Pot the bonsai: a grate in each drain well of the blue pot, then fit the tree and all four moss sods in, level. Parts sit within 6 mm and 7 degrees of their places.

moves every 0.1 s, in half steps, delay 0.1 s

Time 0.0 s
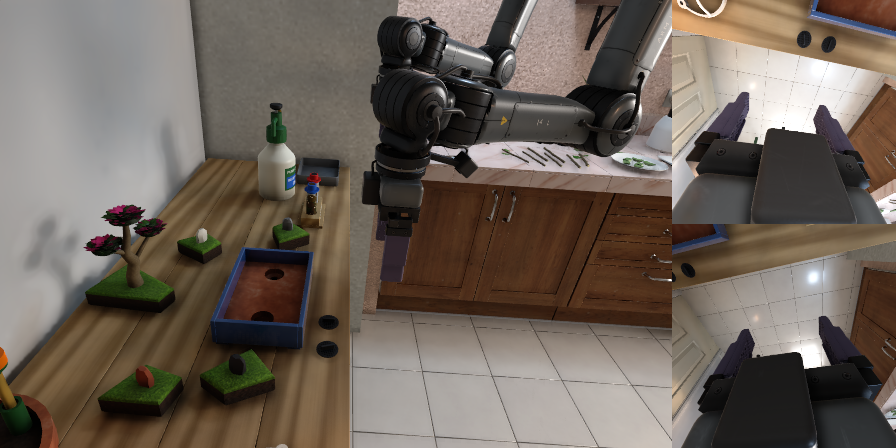C529 R530570472500600500503500600094e599533529 L522581375500600500503500600094e603536413

hold
B500500497
B499501489
B499503478
B498505466
B498506456
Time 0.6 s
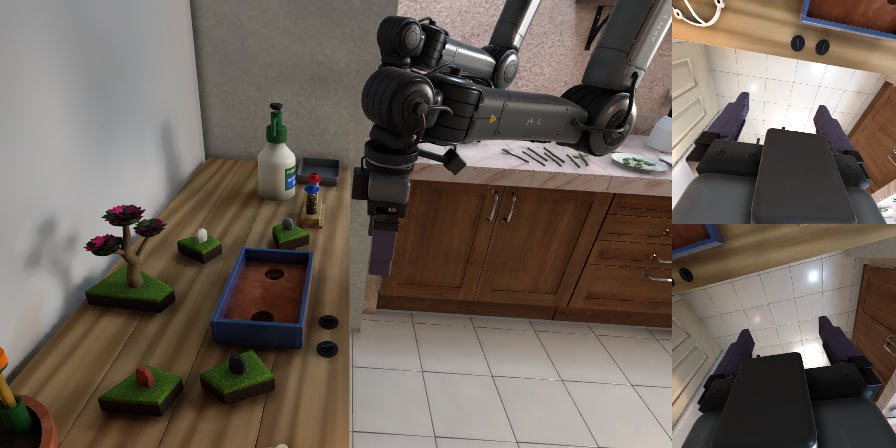C529 R530570476500600500507500600094e601533529 L517581379500600500507500600094e601536414

B497506447
B497507440
B497509433
B497510428
B496510425
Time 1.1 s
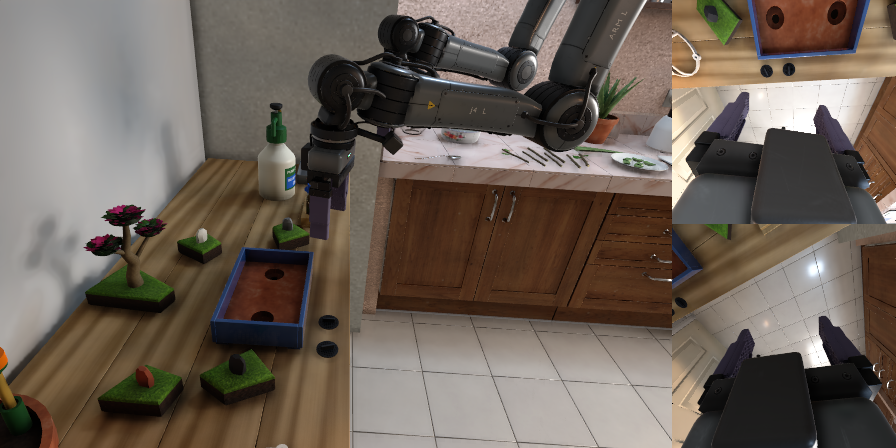C529 R532570494500600500530500596094e612533530 L498581403500600500530500596094e588536417

B496509424
B497509423
B497510425
B497509428
B497508433
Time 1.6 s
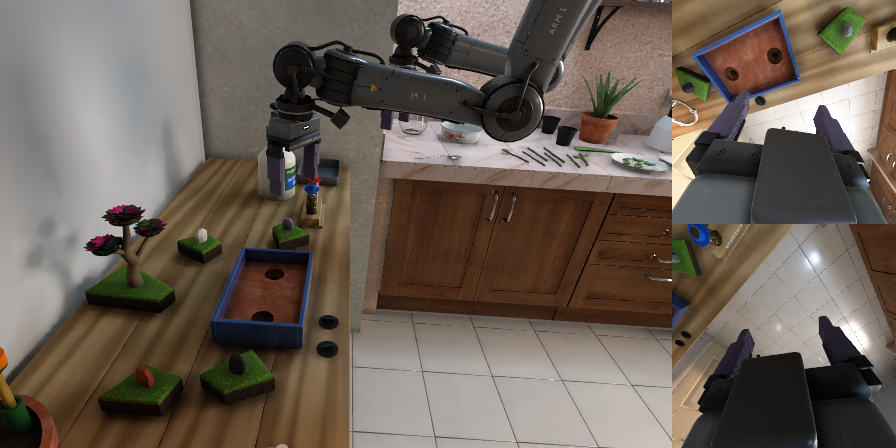C529 R541570516500600500556500583094e628533527 L482581438500600500556500583094e572536426

B497508439
B497507447
B497505456
B498504467
B499503477
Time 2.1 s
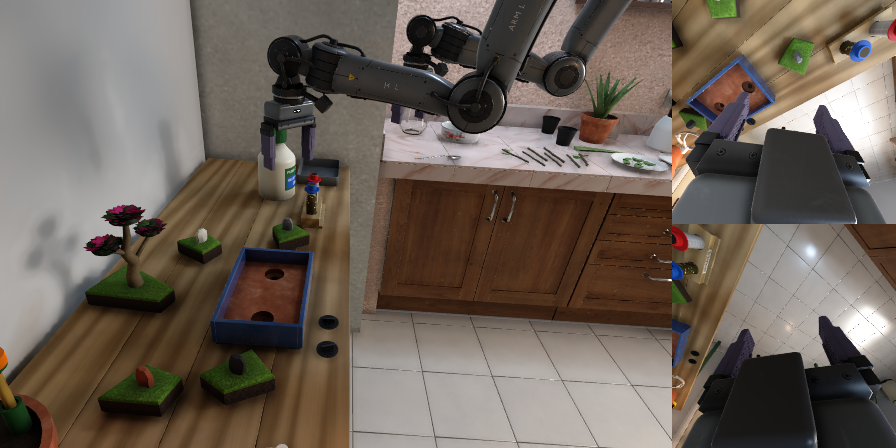C529 R551570529500600500572500570094e639533522 L477581466500600500572500569094e562536435

B500502488
hold
hold
hold
hold
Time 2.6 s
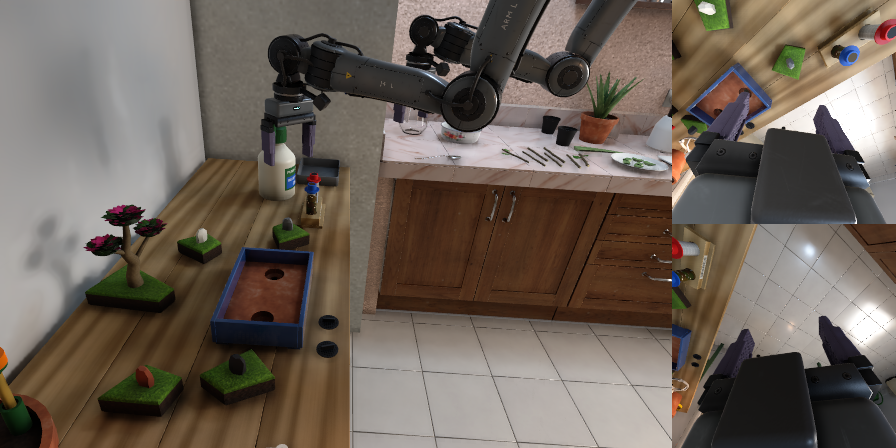C529 R553570531500600500574500567094e641533520 L477581470500600500574500567094e560536437

L507512479500498500460
L516526456500494500460
L525540431500486502460
L527548413502476502500
L531550401500468502500
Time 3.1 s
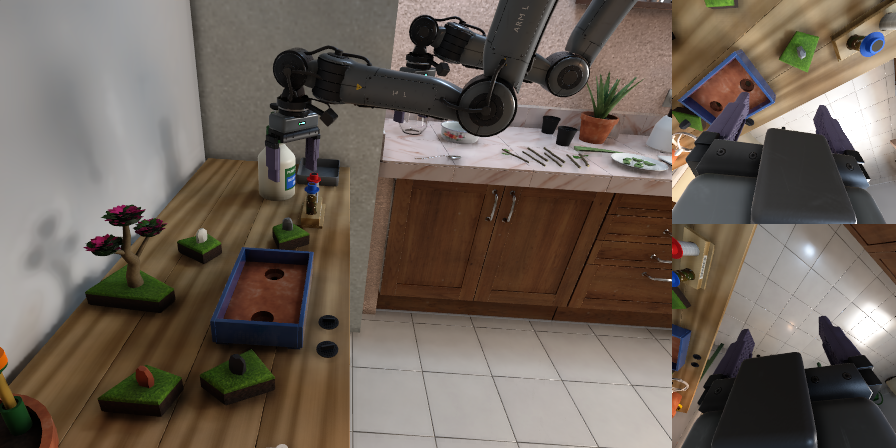C529 R553570531500600500574500567094e641533520 L480587458499600500568500573093e566537435

L533548399500464500460
L531546399500462500460
L531546399498460500473
L531548399498460498500
L531550401500460498500
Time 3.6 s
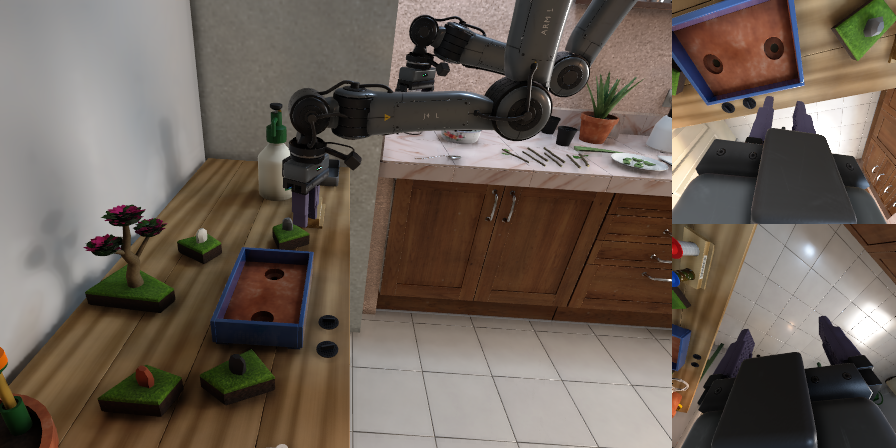C529 R553570531500600500574500567094e641533520 L489601430499600500538500592030e579537434

L532550405500460500500
L540550408498460500500
L544556421498464500500
L542562439498470500500
L526560467500482500500
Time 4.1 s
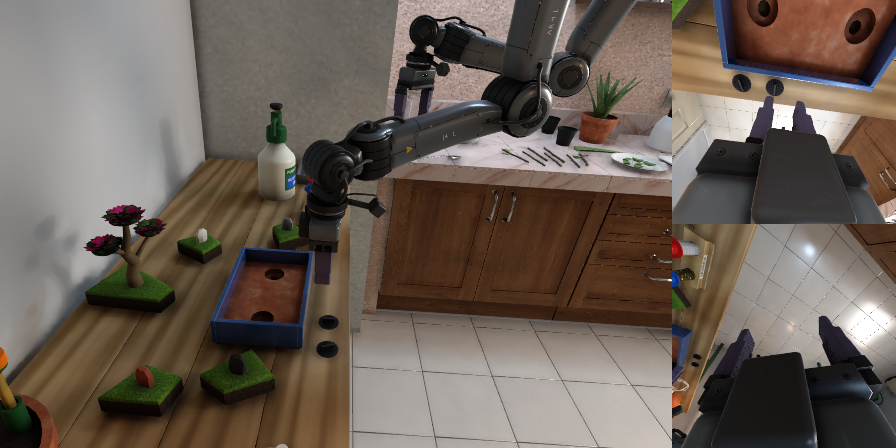C529 R553570531500600500574500567094e641533520 L500616406500600500503500600030e581537439

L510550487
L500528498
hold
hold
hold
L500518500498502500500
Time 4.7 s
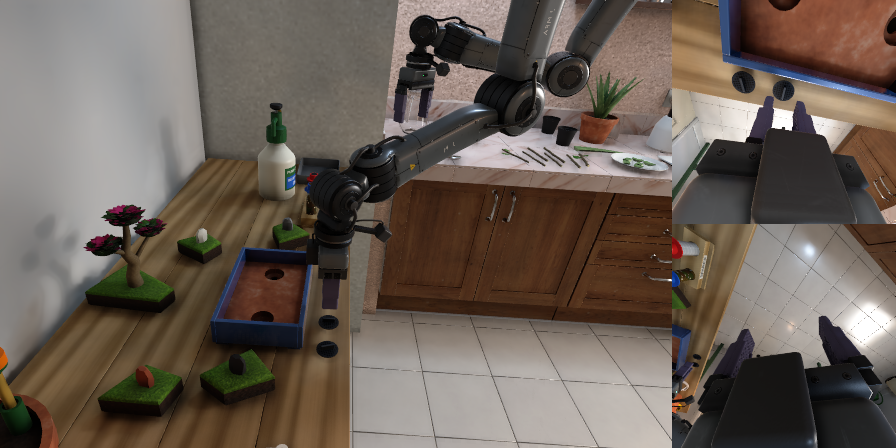C529 R553570531500600500574500567094e641533520 L503624403500600500498500600030e578537440

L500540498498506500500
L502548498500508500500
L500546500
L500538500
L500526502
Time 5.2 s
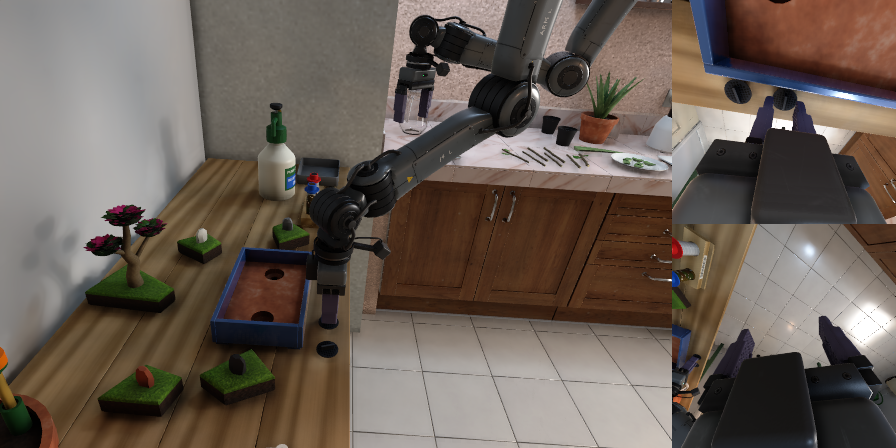C529 R553570531500600500574500567094e641533520 L503634403500600500502500600030e575537438

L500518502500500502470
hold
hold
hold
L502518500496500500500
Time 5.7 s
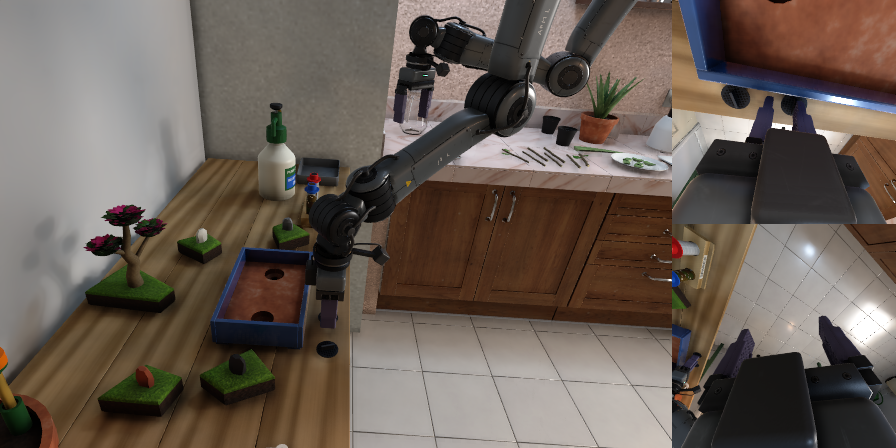C529 R553570531500600500574500567094e641533520 L502635403500600501502499600027e573537438

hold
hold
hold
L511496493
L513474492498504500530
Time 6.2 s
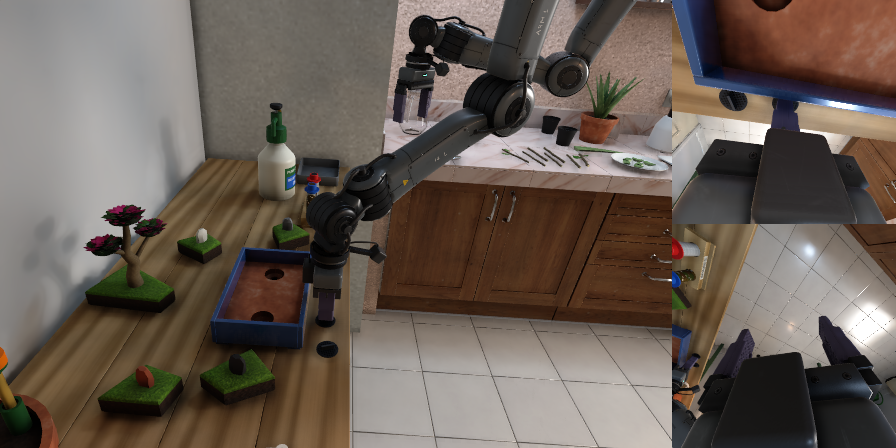C529 R552570531500600500574500567094e641533520 L501635403500600501503499600000e573537438

L506450487498526502500
L501440478498550502500
L498450468500566500500
L492464467500576500500
L484472466500580500500
